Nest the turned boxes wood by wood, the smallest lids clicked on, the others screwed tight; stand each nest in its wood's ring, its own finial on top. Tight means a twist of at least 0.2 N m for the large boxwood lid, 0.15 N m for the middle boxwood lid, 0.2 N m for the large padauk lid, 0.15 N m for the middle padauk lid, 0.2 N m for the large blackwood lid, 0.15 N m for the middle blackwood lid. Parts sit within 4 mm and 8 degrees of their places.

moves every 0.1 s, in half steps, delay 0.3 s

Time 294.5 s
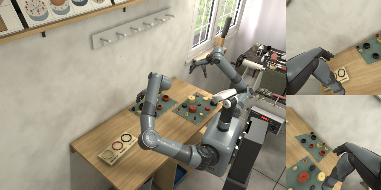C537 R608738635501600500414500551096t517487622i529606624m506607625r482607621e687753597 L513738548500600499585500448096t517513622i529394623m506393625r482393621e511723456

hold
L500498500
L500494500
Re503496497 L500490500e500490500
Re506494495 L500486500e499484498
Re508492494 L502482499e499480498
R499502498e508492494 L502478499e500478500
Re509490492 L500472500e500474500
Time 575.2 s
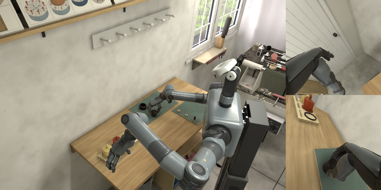C537 R529809610501600501400500510034t517521623i526572625m506572624r486543557e639765591 L476735435501600500575499566096t517513622i529394623m506393625r482393621e548690380

R499508496499608498500
R499500496502568499500
R500492497502516499500
R503492500502456499500
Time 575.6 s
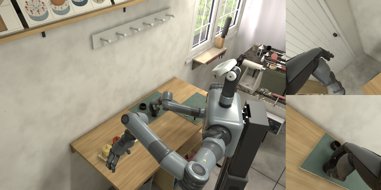C537 R529809610500600500452500588034t517521623i526572625m506572624r486543557e626782565 L476735435501600500575499566096t517513622i529394623m506393625r482393621e548690380

R504496502500408497500
R506498501500386500500e577448585
R504498502498382501500
R501498502498384501500t504536487
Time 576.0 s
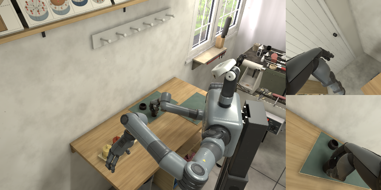C537 R529808610501600501440500580034t518521623i526572625m506572624r486543557e627782566 L476735435501600500575499566096t517513622i529394623m506393625r482393621e548690380

R500498503498384501500e513420601
R500498503498384501500
R500496503498384501500e451442573
R500496503497384500500
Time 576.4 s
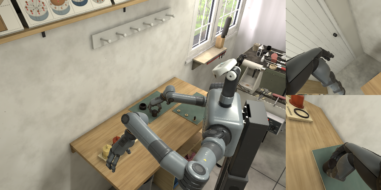C537 R530809610502600502400502504034t517521623i526572625m506572624r486543557e640768586 L476735435501600500575499566096t517513622i529394623m506393625r482393621e548690380

R500496503497384500500
R498496504498384501500
R497498503497392500500
R498504501497432500500
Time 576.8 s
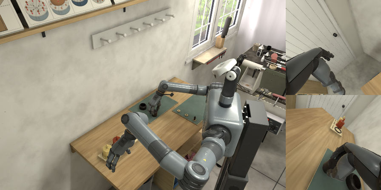C537 R530809611501600502433502426034t517521623i526572625m506572624r486543557e630756603 L476735435501600500575499566096t517513622i529394623m506393625r482393621e548690380

R500510500499482498500
R502510499502536499500
R503508497500576500500
R504508499500592500500
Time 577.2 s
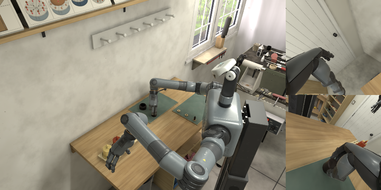C537 R530809611500600501487501401034t517521623i526572625m506572624r486543557e611752607 L476735435501600500575499566096t517513622i529394623m506393625r482393621e548690380

R503510497499596498500e587522473
R503508497499596498500e582526464
R503508497500596500500e572526459
R503510497500596500500e559534449
